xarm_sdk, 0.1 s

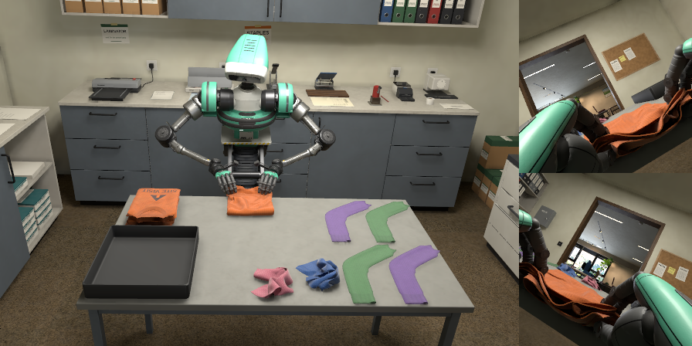R 554 -71 21, 69 36 -63, 63 11 77, 3, tips 17 41 123, 22 59 126, 4 59 125, -13 53 122, -28 54 109. L 556 56 22, 69 -36 -62, -63 11 -77, 2, tips 14 -40 123, 19 -57 125, 4 -57 126, -13 -53 123, -28 -53 109. Base. Camera 2385 -74 1012, -90 6 -44, 5 100 3
right.set_servo_cartesian([554.2, -71.1, 20.8, 129.3, -8.4, 110.3])
right.set_gripper_position(29)
right.move_thumb(16.8, 40.5, 123.0)
right.move_index(22.0, 58.9, 126.1)
right.move_middle(3.8, 58.6, 125.5)
right.move_ring(-12.7, 52.7, 121.8)
right.move_little(-28.0, 53.9, 109.2)
left.set_servo_cartesian([556.4, 56.5, 21.6, -129.2, -8.9, -110.1])
left.set_gripper_position(20)
left.move_thumb(14.4, -39.8, 123.2)
left.move_index(19.3, -57.3, 125.0)
left.move_middle(3.6, -56.7, 125.8)
left.move_ring(-12.7, -52.5, 122.6)
left.move_little(-28.0, -52.7, 109.5)
base.move(0.0, 0.0, 0.0)

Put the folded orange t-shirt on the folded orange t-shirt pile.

right.set_servo_cartesian([558.4, -70.4, 36.2, 130.4, -8.3, 110.2])
right.set_gripper_position(0)
right.move_thumb(18.8, 66.4, 110.7)
right.move_index(20.0, 38.9, 118.1)
right.move_middle(4.8, 48.6, 121.5)
right.move_ring(-12.7, 50.7, 121.7)
right.move_little(-27.9, 53.8, 109.2)
left.set_servo_cartesian([560.4, 57.3, 37.9, -130.8, -9.0, -109.9])
left.set_gripper_position(0)
left.move_thumb(18.4, -65.7, 110.9)
left.move_index(19.6, -41.5, 118.1)
left.move_middle(4.5, -45.8, 120.7)
left.move_ring(-12.4, -50.5, 121.8)
left.move_little(-27.8, -53.4, 109.4)
base.move(-0.2, 0.0, 0.0)
